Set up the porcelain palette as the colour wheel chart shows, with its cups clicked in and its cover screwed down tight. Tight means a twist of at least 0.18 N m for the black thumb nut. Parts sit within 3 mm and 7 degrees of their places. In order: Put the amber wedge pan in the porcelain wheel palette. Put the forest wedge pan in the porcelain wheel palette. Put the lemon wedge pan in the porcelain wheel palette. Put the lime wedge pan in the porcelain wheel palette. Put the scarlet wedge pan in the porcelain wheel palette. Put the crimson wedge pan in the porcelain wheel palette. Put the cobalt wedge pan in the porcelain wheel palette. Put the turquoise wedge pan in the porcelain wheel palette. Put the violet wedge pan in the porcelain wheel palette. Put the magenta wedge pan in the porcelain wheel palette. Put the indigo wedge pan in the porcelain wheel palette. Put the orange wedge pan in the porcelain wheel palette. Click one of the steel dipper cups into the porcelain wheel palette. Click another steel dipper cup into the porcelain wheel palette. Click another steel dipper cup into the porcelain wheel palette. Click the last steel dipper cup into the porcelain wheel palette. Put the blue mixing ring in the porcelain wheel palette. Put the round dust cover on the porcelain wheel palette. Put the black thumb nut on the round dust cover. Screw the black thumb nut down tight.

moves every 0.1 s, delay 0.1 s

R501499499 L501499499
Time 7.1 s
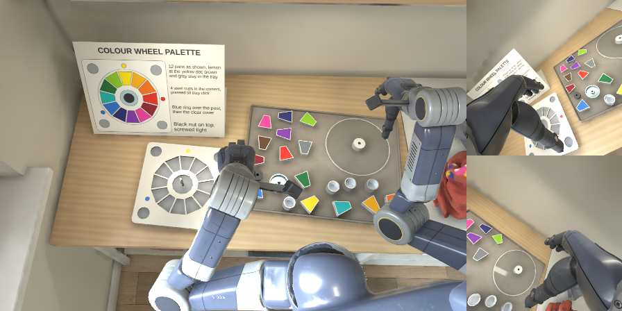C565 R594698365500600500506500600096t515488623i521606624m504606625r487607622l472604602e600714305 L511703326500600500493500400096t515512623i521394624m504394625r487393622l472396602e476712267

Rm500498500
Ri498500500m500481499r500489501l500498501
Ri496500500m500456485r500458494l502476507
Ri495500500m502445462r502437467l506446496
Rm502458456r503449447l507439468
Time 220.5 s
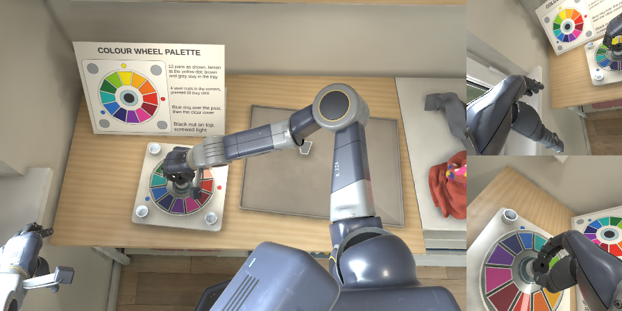C565 R467758347500600500404500528025t515527624i524567626m506567625r491541557l479540552e558664345 L411703281500600500533500405096t515512623i521394624m504394625r487393622l472396602e402713214

R502500499500529500500e495511502
R501500500500531500500m500492497r500502499l500501499
R501500500500535500500e482514500
R501500500500545500500e470513497
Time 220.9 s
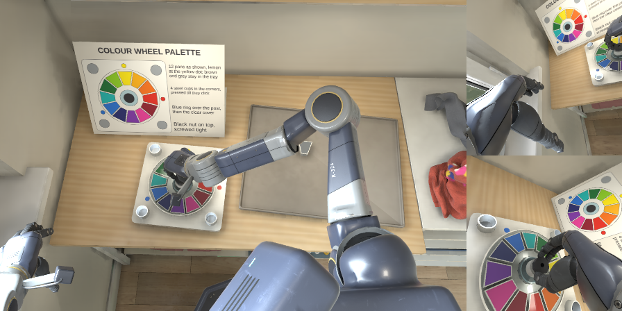C565 R467758347500600500425500566025t515527624i524567626m506567625r490542556l478542551e555666345 L411703281500600500532500405096t515512623i521394624m504394625r487393622l472396602e401713214

R501500500500552500500
R501500500500555500500e454517489
R501500500500555499500t502519495
R501500500500555499500t502521494e457518483
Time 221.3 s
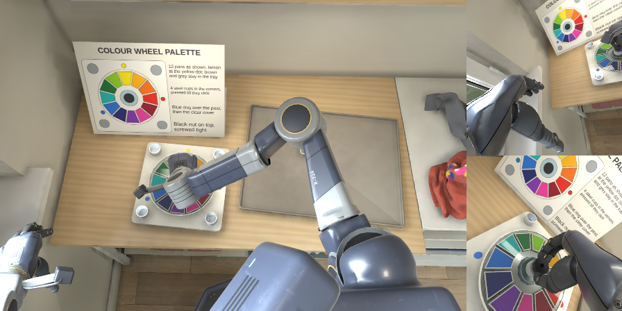C565 R467758347500600500491500600025t515526624i524567626m506566625r490543556l478542551e540672343 L411703281500600500533500405096t515512623i521394624m504394625r487393622l472396602e402713214

R501500500500555500500
R501500500500555500500e465521480
R502500500500554500500t503520494
R501500500500554500500e471519477
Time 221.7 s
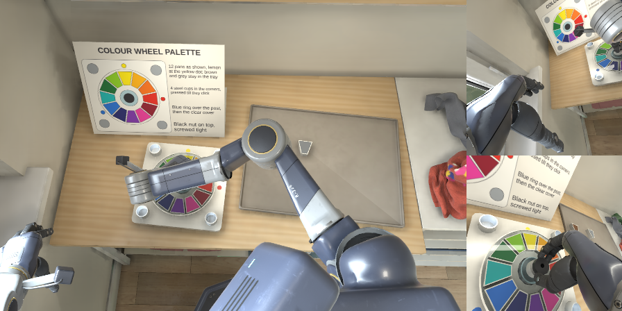C565 R467758347500600500574500567025t514526624i524566626m506566625r490543556l478542551e520683333 L411703281500600500533500405096t515512623i521394624m504394625r487393622l472396602e401713214

R502500500499549500500t504519495m500494498
R502500500499539500500
R502500500500526500500t502511498i499495499m500496499
R502500500500513500500t500501500i500499500m500499500
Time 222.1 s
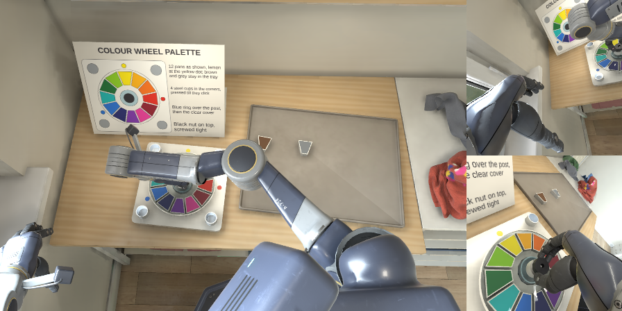C565 R467758347500600500599500515025t515526624i524566626m506567625r490543556l478542551e512689325 L411703281500600500533500405096t515512623i521394624m504394625r487393622l472396602e401713214

R502500500500505500500t499499500i500501500m500501500
Rt500498500i500503500m500503500
Rt500497500i500504500m500504500
Rt501496500i500506500m500506500r500499502l500499501
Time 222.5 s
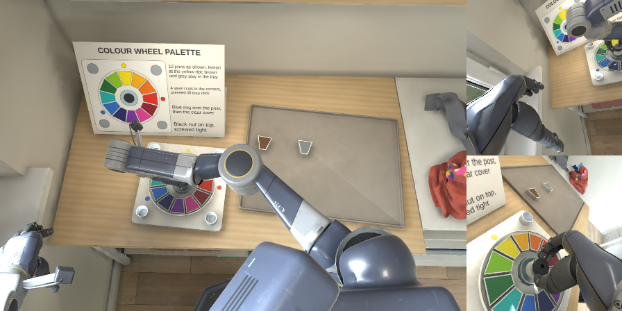C565 R467758347501600500599500510031t513523625i524569626m506569625r490543556l478542551e511689324 L411703281500600500532500405096t515512623i521394624m504394625r487393622l472396602e401713214

Ri500504500m500503500r500498504l500498504
Rt501498500m500502500r500499503l501497504
R501499499500493501500t501500500r500499506l501498505
R500499499500484501500l500500503e505492507
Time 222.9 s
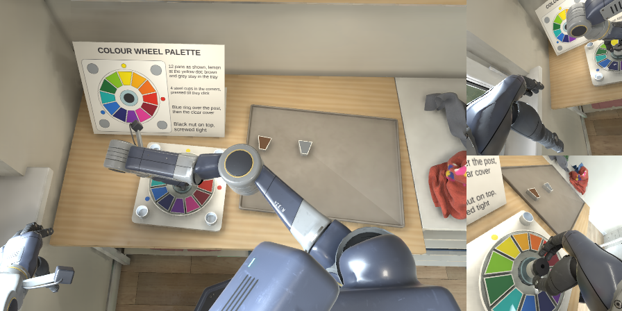C565 R467758347500600500599500514038t515520625i524573626m506573625r490541560l479539555e512689325 L411703281500600500532500405096t515512623i521394624m504394625r487393622l472396602e401713214

R500499500500469500500r500499505l500500503
R501498500500454500500r500500502
R502499499500446501500r500500502l501500502e529481524
R502499499500444501500
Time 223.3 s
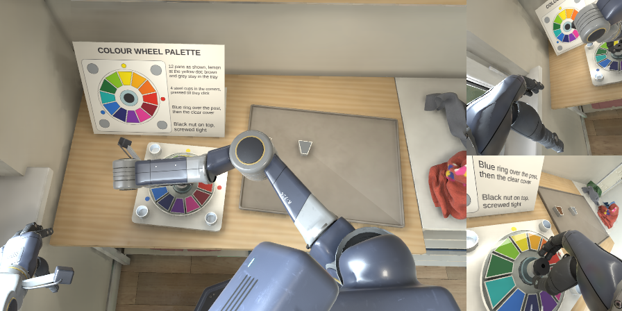C565 R467758347500600500572500569038t515520625i524573626m506573625r490540565l478539558e521682333 L411703281500600500532500405096t515512623i521394624m504394625r487393622l472396602e401713214

R502499498500444500500e533478520
R501499498500444500500l500500501
R501499499500444500500e540480517
R501499499500444500500
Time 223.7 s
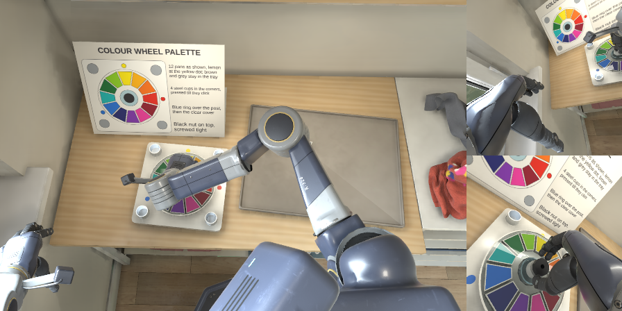C565 R467758347500600500496500600038t515520625i524573626m506573625r490540566l479539559e536674341 L411703281500600500532500405096t515512623i521394624m504394625r487393622l472396602e401713214

R502499499500444500500e545484512
R502500499499445501500t500504500i500496500m500498501e542485508
R501499499499453501500t500506500i500494500m500495501
R501498500500465501500t500506500i500494500m500495500
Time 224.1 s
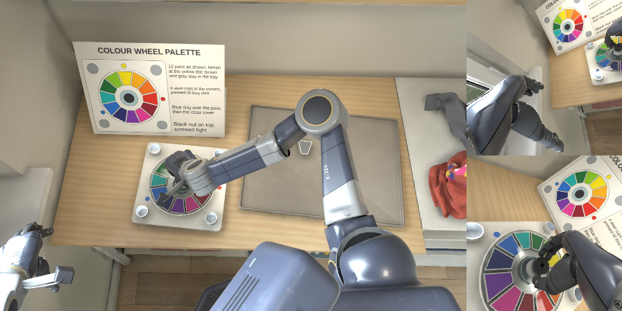C565 R467758347501600500426501567032t515523625i524570626m506571626r490540566l479539560e553667345 L411703281500600500532500405096t515512623i521394624m504394625r487393622l472396602e401713214

R500498501500479501500t500505500i500495500m500494500e510493500
R500499500500491501500t500504499i499497499m500498499
R500499499500504501500t501512497i499494498m500496498r500500498l500500498
R501500499500515500500t501515495i499493497m500495497r500500497l501500497e493505500
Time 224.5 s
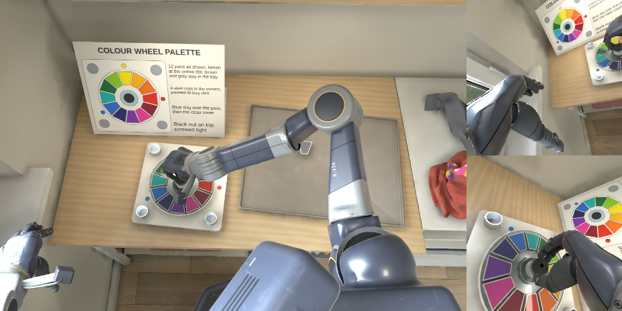C565 R467758347501600500416500554027t515526625i524568626m506568625r490540565l479539559e556666345 L411703281500600500532500405096t515512623i521394624m504394625r487393622l472396602e402713214

R501500499500531500500t501513496i499493498
R500499500500547500500r500500497l501501497e469514497
R500499500500555501500t503514496i499492498r500500497e459513493
R500499500501557500500t503516496m500494498l500500498
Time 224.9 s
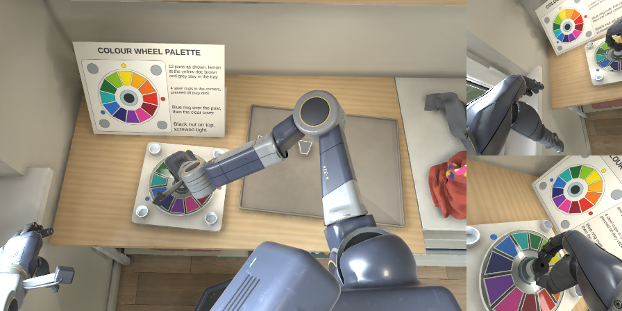C565 R467758347500600499462501592025t514527624i524567625m506567625r490540561l479540555e545671344 L411703281500600500533500405096t515512623i521394624m504394625r487393622l472396602e402713214

R500499500500558500500t504519495i499491498m500493498r500500497l500500498e453520485
R500499500500558500500l500500498
R500499500500557499500r500501497l500501498e460520480
R500499501500557499500t505519495l500501498
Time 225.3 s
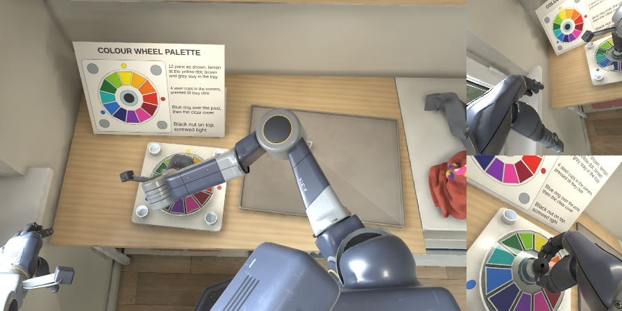C565 R467758347499600499535501594025t513527624i524567625m507567625r490540559l479540553e531678339 L411703281500600500533500405096t515512623i521394624m504394625r487393622l472396602e401713214

R500499501500557499500e466520476
R501500501500556500500t506518495r499501499
R501500501501548500500
R501500501500536500500t505515496i499492498m499494498l500501499
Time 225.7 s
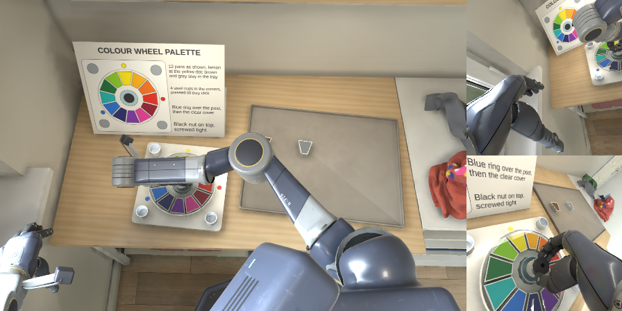C565 R467758347500600500595500531025t513527624i524567625m507567625r490542557l478541552e514688327 L411703281500600500533500405096t515512623i521394624m504394625r487393622l472396602e401713214

R501500501500522500500t502507498i499497499m500497499
R501500501500510500500t499500500i500501500m500501500r501499500l500499500
R502499500500497500500t500498500i500502500m501502500l500499501e500496501
R502499500500485501500t500497500i500503500m500503500e507493509
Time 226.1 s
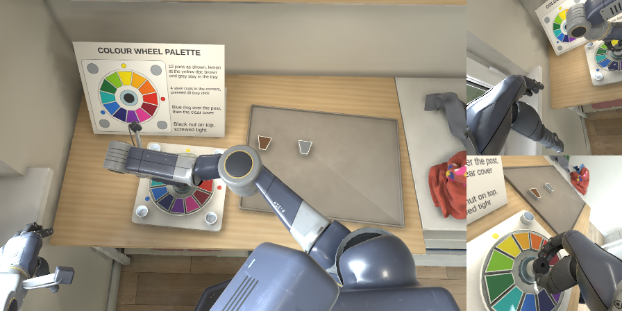C565 R467758347500600500599500514028t512526624i524569625m506569625r490541557l478541551e511689325 L411703281500600500532500405096t515512623i521394624m504394625r487393622l472396602e401713214

R501499500500469501500t500496500i500504500m500504500
R501499500500454501500t501495500m500504500r500499502l501499502e520484520
R502499499500446500500t502497500m500503500r499501505l501499504
R502499499500444500500m500501500r499500505l500499503
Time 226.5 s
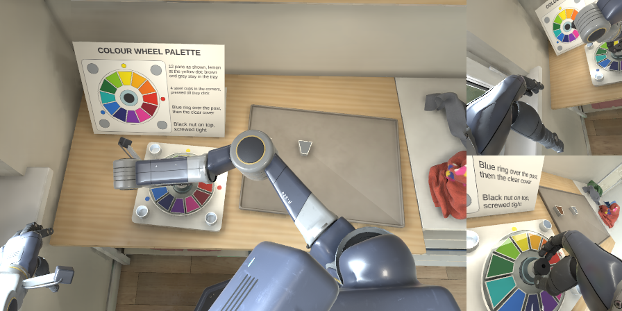C565 R467758347500600500572500569037t514521624i524573625m506573625r491540559l479540554e521683333 L411703281500600500532500405096t515512623i521394624m504394625r487393622l472396602e401713214

R501499498500444500500r500500503e534480520
R501499498500444500500r500500502l500500502e534478518
R502500498500444500500r500500502
R502500499500444500500r500500502e543482515
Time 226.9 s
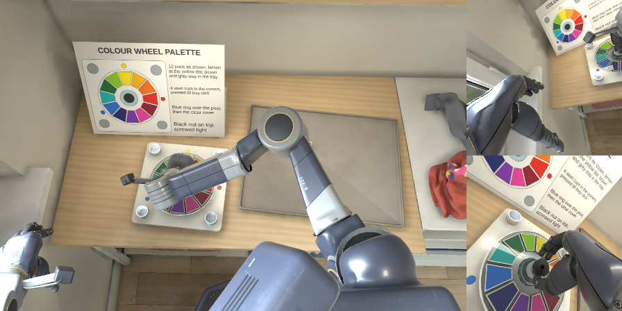C565 R467758347500600500496500600037t514521624i524573625m506574625r490541563l478540557e536675341 L411703281500600500532500405096t515512623i521394624m504394625r487393622l472396602e402713214

R502499499499444500500r500500502l500500502
R502499499499445500500t501501500i500497500m500498500r500500502l501499503e545486509
R501499499500453501500t501504500i500495500m500495500e532486504
R500498500500465502500i500495500m500495500
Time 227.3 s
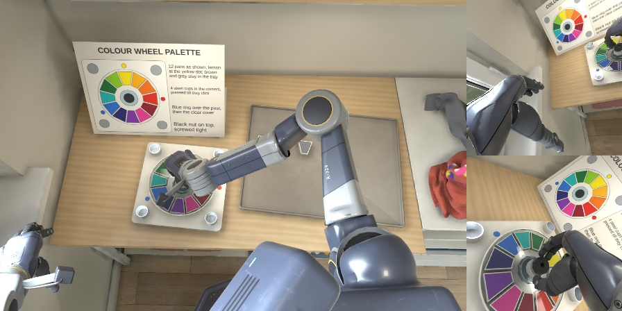C565 R467758347502600500431501572036t515521624i524571625m506572625r490541565l479539559e551669345 L411703281500600500532500405096t515512623i521394624m504394625r487393622l472396602e402713214

R500498500499479501500t500504500i500495500m500495500
R500499501499491501500t500503501i500499500m500495500
R500499500500504501500m500499500
R501499499500515500500t500504499i499496499m500498499l500500499e493505500
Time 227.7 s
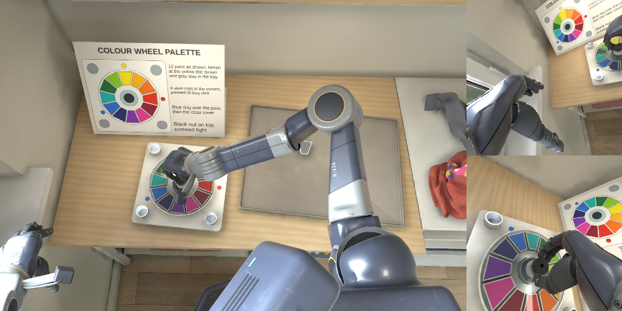C565 R467758347500600500416500554028t515525625i524568626m506567626r490541566l479539560e556666345 L411703281500600500533500405096t515512623i521394624m504394625r487393622l472396602e402713214

R501500499500531500500t501512497i499492498m500495498r500500498l500500498
R500500499500547500500t502516495i499490498m499492497r500500497l501500497e469515497
R500500499500555500500t503518495i499490498m499492497e458516493
R500500499501557500500i498490497r500500497l501501497e452515488
